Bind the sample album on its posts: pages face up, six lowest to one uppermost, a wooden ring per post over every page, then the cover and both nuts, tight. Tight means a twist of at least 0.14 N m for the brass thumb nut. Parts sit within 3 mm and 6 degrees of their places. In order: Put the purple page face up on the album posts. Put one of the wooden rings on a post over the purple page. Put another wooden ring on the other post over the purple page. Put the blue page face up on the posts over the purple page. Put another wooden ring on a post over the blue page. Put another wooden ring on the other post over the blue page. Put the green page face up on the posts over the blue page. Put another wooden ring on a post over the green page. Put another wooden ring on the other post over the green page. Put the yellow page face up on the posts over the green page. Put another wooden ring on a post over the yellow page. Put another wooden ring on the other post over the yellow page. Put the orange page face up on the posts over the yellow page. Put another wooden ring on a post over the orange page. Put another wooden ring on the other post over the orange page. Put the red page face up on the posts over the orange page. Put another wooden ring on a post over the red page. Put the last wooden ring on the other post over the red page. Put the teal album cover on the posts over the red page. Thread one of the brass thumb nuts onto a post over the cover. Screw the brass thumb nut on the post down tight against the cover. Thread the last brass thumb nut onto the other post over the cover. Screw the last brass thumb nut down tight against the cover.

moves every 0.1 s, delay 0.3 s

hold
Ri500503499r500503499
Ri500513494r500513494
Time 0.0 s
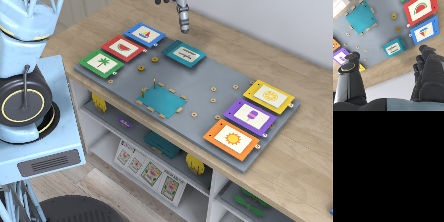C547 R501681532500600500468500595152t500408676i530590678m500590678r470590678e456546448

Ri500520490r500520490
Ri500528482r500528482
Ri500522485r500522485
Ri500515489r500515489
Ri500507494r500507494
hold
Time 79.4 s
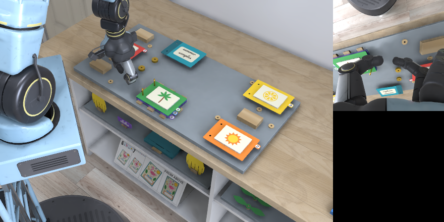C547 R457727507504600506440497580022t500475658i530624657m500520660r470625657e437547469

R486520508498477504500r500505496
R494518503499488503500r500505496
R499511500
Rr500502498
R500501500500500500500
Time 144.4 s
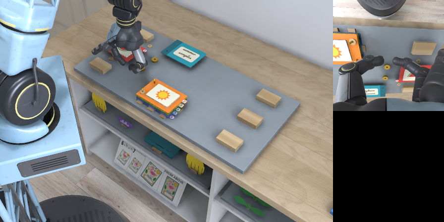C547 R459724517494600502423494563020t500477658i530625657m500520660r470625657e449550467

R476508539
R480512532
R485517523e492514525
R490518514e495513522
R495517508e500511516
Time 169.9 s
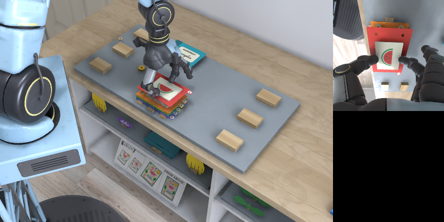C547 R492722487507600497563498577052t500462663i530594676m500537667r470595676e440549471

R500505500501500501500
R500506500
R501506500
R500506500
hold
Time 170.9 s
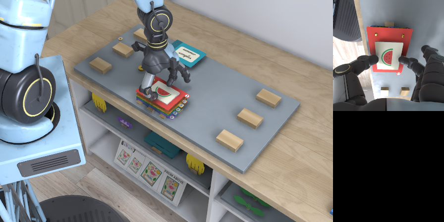C547 R491727488506600497563498577052t500462663i530594676m500537667r470595676e444552473

R500506500
hold
hold
R500500500
hold
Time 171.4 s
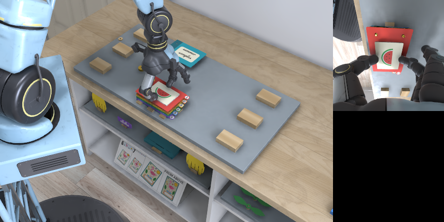C547 R491729488506600497563498577052t500462663i530594676m500537667r470595676e445553474

Rt500506498m500491498
Rt500502499m500497499
R500499500t500500501m500500501
R500497500t500499502m500501502
R500496500t500498503m500501503
Rt500496505i500509496m500503504r500508496
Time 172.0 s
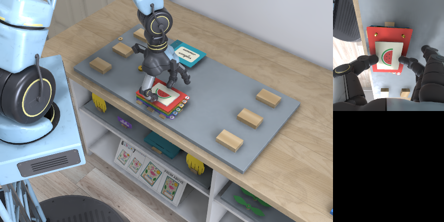C547 R491729488506600497563498577052t500462663i530594676m500537667r470595676e446553474

Rt500496504i500519490m500503502r500517491
Rt500496503i500520489m500503501r500517490
R500499499i500516489r500516489
Ri500511492r500512491
Ri500505496r500509493
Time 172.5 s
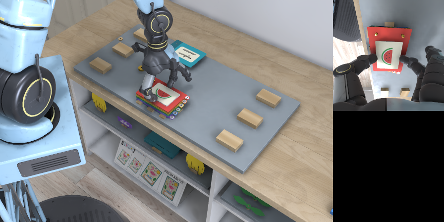C547 R491728488506600497563498577059t500458668i530607670m500540671r470606671e445552474

Rt500500499
Ri500505496
hold
Ri500503497r500502499
R500500500i500503497r500503498
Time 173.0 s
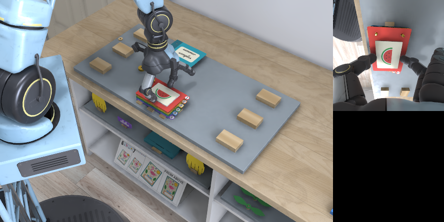C547 R491728488506600497563498577062t500456669i530620661m500541671r470621660e445552473

Ri500504496
Rr500501499
R500497501t500503495i500504496m500497495
R498492504500498500500t500507489m500494489r500501499
R494489512500493500500t500510490m500491490
R488491524500488500500t500509494m500490494
R484494537501482500500t500506497m500490498
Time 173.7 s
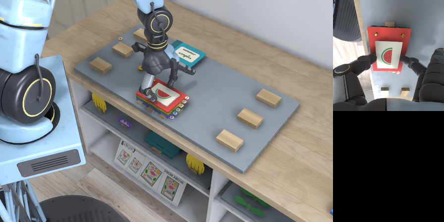C547 R491728488506600497563498577060t500457668i530621661m500541670r470623659e444552473

R479497546501478500500t500504499m500490499
R477498550501475501500t500503500m500494499
R475500553501474501500t500503501m500495500e490505513
R476500554502474501500t500504501e492506513
R475500554502474501500t500506501m500497500
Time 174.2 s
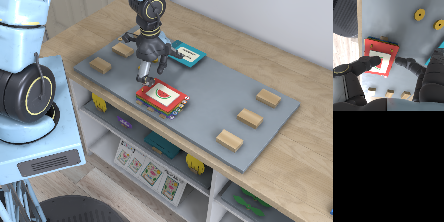C547 R484724502507600500543497590034t500469657i530620661m500526660r470622659e438550474

R475499553501474502500
R475500554501474502500t500504500m500499500
R475500554501474502500t500500499i500504496m500497499
R475500554502474502500t500502499i500502498m500494498r500499500
R476500554502474502500t500501500i500505495m500501500r500502498
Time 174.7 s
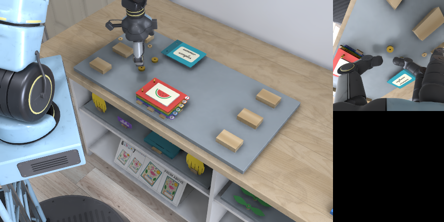C547 R471724530504600503497497600023t500475658i530620661m500521660r470623659e433554482

R476501553501474502500i500503497m500502501r500504496e502515520
R476504552501475502500i500506494r500505496
R477509549501476501500r500505496
R483517539501478501500
R488523528501482501500r500501499
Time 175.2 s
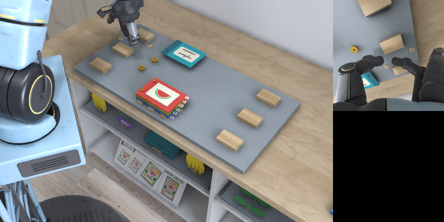C547 R458724557499600505452495588019t500477657i530618662m500519659r470620661e434560491

R493525516501487501500r500501499
R497521507501492501500
R499515501r500502498
hold
hold
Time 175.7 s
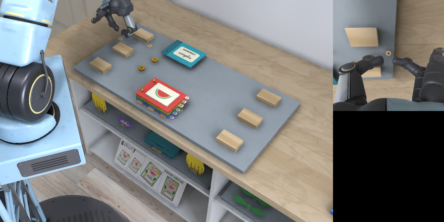C547 R449733575496600504425494566020t500477658i530619662m500520660r470623658e437572503

hold
hold
R500503500r500503497
R500506499t500502500m500498500r500502498
R500506499t500505500m500495500
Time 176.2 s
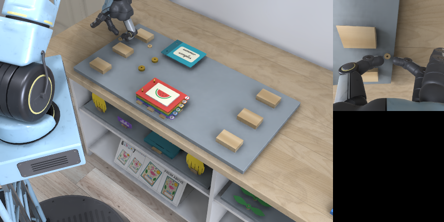C547 R448737575495600504423494563020t500477658i530619662m500520660r470623659e439574504

R500505499
R500503500t500504500m500495500
R500502500t500504500m500495500
Rm500495500
Rt500503501m500499500
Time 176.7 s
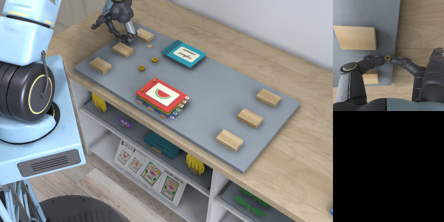C547 R448739575495600504423494563013t500480658i530619662m500516660r470622660e439575505

Rt500503501m500500499
Rt500503501
Rt500503501
R500498500t500503501
R500493499t500503501
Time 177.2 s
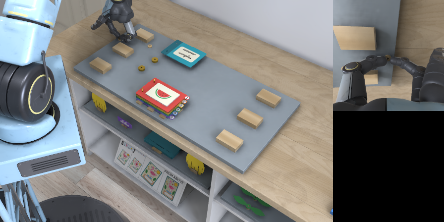C547 R448739575495600504423494563006t500485657i530619662m500514661r470622660e439576506

R500483498t500504501
R501473496t500500499i500505495m500497499r500502498
R504465488t500499500i500506495m500499500r500503497e494475478
R507462476t500501500m500496500e495470470
R511466464m500495500e499470465
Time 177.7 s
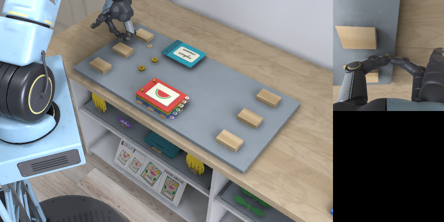C547 R448736575495600504423494563002t500489658i530619662m500514660r470622660e439574504

R514476454
R517487447t500500499m500499499
R517495445t500502499i500498502m500497498r500501499
R518499444i500495504r500499501
R517500444i500494505r500498502
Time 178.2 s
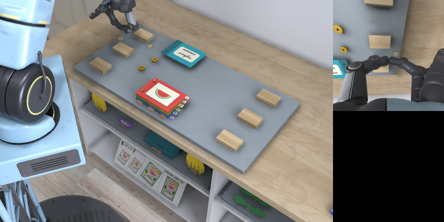C547 R453720561495600505423493563000t500490658i530624657m500510661r470621660e438560488

R517500444t500502499i500495504r500498502
R517500444i500494504e507488473
R518500445i500494504r500498501e507489474
R517500445i500494504e507490473
R517501446i500496503
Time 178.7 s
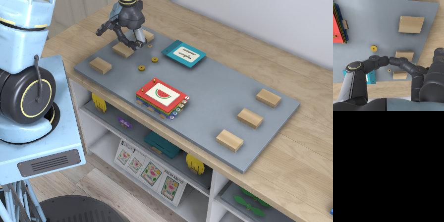C547 R462718533495600505423493563000t500490658i530619662m500510660r470619662e444551472

R516502449r500503498
R514502457
R511504464
R508507474
R505510484
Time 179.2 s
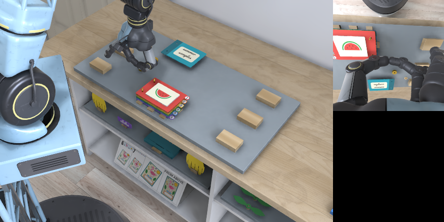C547 R472719506495600505423493563000t500490658i530611667m500510660r470612667e448546458

R502508494
R500504498
Rt500501499
hold
hold
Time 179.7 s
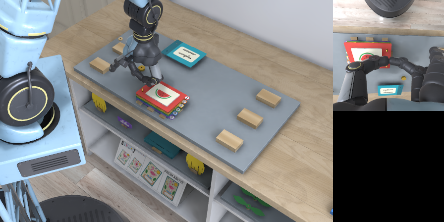C547 R475722494495600505423493563000t500490658i530611668m500510660r470616664e453546454

hold
R500500500m500498499
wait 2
R500500501
R498500507t500499499i500501499m500499499r500501499
R495500514t500494500i500507495m500505500r500504496
R492501525t500488501i500512491m500510500r500505496
R490501534t500488500i500512490m500511500r500506495
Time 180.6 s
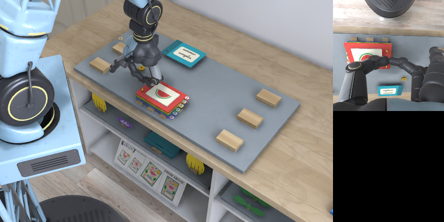C547 R475722494495600504423494563000t500490658i530611668m500510660r470616664e453546454

R487501544i500508493m500507500
R484501551t500496500r500505496e488509530
R483501554r500505496e486510532
R483501555r500505496
R483501556r500503497
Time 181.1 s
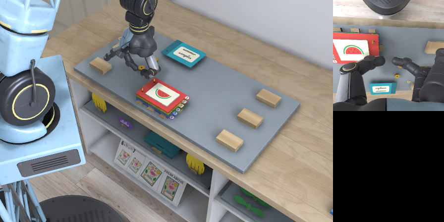C547 R471723508495600504423494564018t500479658i530623658m500520660r470619662e451549462

R483502556
R482502556
R483501556
R483501556e487516529
R483503555
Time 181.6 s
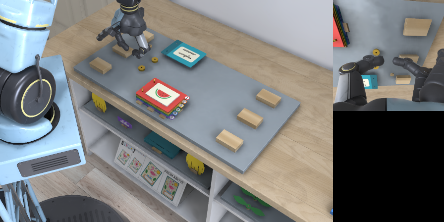C547 R461724536495600504423494564020t500477658i530624657m500521660r470624658e444555478

R483508552
R486512547
R489519535
R492523524
R497523511
